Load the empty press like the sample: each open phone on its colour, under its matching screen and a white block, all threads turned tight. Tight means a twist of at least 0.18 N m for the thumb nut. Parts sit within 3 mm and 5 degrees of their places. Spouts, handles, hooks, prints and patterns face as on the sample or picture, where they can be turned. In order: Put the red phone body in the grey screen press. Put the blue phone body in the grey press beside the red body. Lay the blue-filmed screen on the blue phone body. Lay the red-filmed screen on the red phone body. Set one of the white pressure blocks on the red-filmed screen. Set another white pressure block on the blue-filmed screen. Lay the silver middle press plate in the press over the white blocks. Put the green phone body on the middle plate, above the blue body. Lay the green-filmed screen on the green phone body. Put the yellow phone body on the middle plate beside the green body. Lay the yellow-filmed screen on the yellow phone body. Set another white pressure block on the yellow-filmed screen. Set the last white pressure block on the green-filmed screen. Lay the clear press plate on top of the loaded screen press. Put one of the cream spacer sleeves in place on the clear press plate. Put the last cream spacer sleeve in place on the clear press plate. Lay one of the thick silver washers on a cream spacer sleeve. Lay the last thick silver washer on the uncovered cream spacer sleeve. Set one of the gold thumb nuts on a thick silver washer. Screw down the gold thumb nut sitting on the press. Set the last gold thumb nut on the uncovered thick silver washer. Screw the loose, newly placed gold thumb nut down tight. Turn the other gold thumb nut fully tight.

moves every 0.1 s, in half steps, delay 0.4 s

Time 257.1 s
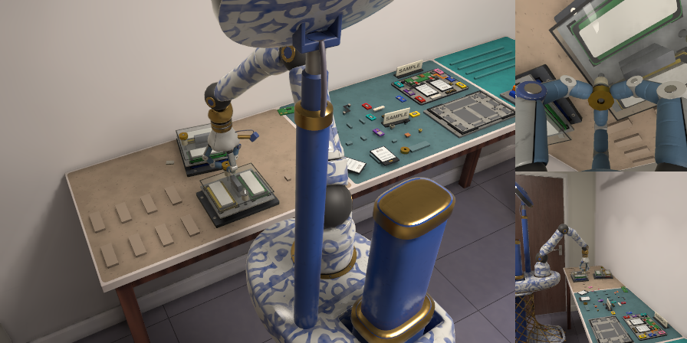C540 R470742544502600500444501417024t500480631i517510631m482510631e522630506

R500500500502586499500
R500500500503588501500t500504498i495497496m505497497
R500500500503588501500
R502500499501584502500
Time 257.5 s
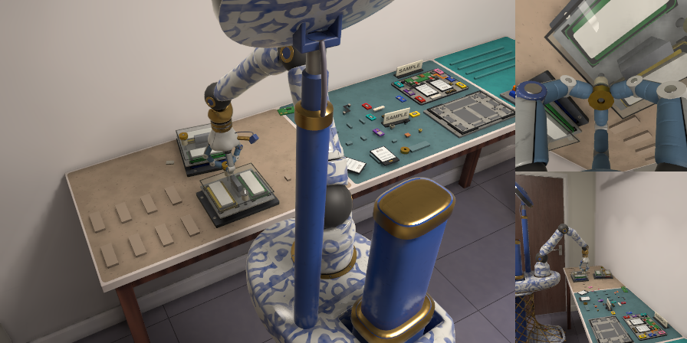C540 R470742544503600500424502435024t500480632i517510632m482510631e520629505

R500500500500566500500i495497497
R500500500500544500500
R500500500500522500500
hold
